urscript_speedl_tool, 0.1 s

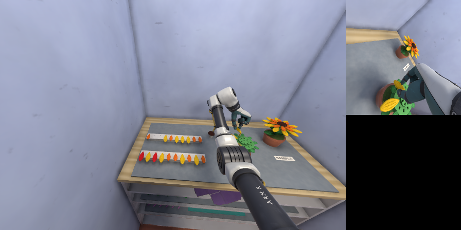R 378 425 523, 6 97 -24, 97 0 23, 5, tips 15 33 125, 16 61 126, 6 43 68, -10 41 60, -22 40 55. Base. Head -10 31. Camera 626, 0 55 84, 100 0 0

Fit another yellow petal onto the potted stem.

speedl(in_tool([0.005, 0.001, 0.019, -0.01, -0.01, -0.08]), a=5)
rq_move(255)
set_thumb([0.000, 0.000, 0.000])
set_index([0.000, 0.000, 0.000])
set_middle([0.000, 0.000, 0.000])
set_ring([0.000, 0.000, 0.000])
set_little([0.000, 0.000, 0.000])
set_base([0.000, 0.000, 0.00])
set_head([0.00, 0.00])
